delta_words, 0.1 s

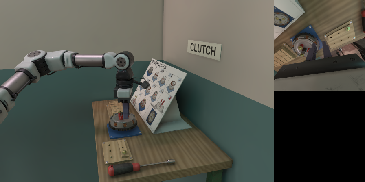R -51 352 771, 0 100 0, -7 0 -100, 22. Base. Camera 464, -1 31 95, 100 2 0

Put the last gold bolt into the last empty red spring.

R left 2 down 12 near 65 ccw 21 B500500500
